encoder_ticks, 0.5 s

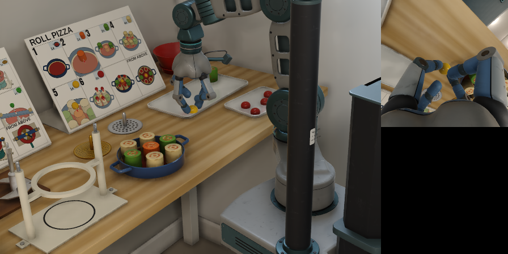R joints 41 -54 -1 113 -1 68 -76, 491 -31 98, 1 1 -100, -2 100 1, 20, tips 0 -18 159, 21 0 125, 0 21 159, -21 0 125. Torso joints 517. Camera -734 980 812, 70 -57 -44, -65 -76 -5
2510,1432,2039,3328,2035,2817,1179,20,0,-18,159,21,0,125,0,21,159,-21,0,125,517

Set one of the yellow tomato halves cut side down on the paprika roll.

2359,1379,2018,3323,2029,2844,1388,6,0,-6,153,21,0,125,0,4,151,-21,0,125,517
